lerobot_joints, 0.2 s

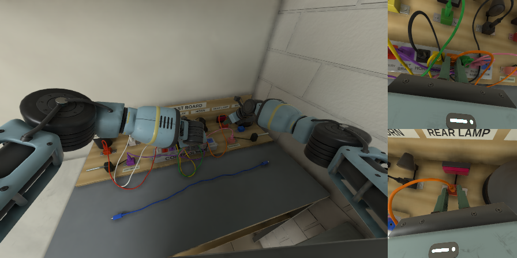R joints 95 26 -94 43 104 -43 -23, 742 -247 57, 52 33 -79, 53 -85 0, 21. L joints 114 1 -120 83 65 -60 104, 575 -26 63, 57 0 -82, 12 -99 8, 12. Torso joints 489. Base. Head -4 40. Camera 136 -6 522, 76 -5 -64, -7 -100 0
{"right_j1.pos": 95.4, "right_j2.pos": 26.3, "right_j3.pos": -93.8, "right_j4.pos": 42.6, "right_j5.pos": 104.4, "right_j6.pos": -42.6, "right_j7.pos": -22.6, "right_grip.pos": 19, "left_j1.pos": 113.6, "left_j2.pos": 1.3, "left_j3.pos": -119.8, "left_j4.pos": 83.0, "left_j5.pos": 64.6, "left_j6.pos": -59.7, "left_j7.pos": 104.2, "left_grip.pos": 11, "t1.pos": 489.2, "forward.pos": 0.0, "left.pos": 0.0, "turn_left.pos": 0.0, "pan.pos": -4.0, "tilt.pos": 39.9}

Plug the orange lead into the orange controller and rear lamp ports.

{"right_j1.pos": 99.4, "right_j2.pos": 27.4, "right_j3.pos": -97.4, "right_j4.pos": 45.6, "right_j5.pos": 105.2, "right_j6.pos": -44.5, "right_j7.pos": -20.7, "right_grip.pos": 19, "left_j1.pos": 116.1, "left_j2.pos": 2.1, "left_j3.pos": -117.8, "left_j4.pos": 83.8, "left_j5.pos": 68.6, "left_j6.pos": -60.9, "left_j7.pos": 99.8, "left_grip.pos": 24, "t1.pos": 488.6, "forward.pos": -0.1, "left.pos": 0.0, "turn_left.pos": 0.0, "pan.pos": -4.1, "tilt.pos": 39.8}
